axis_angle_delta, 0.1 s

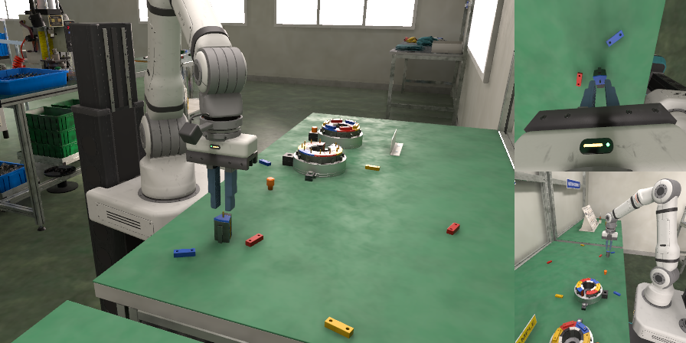R 426 -243 74, 0 0 -100, -98 -19 0, 16. Base. Camera 848 -796 389, -50 79 -35, 84 54 1

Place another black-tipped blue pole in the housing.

position: 0.0 0.0 -0.1
base: 0.0 0.0 0.0
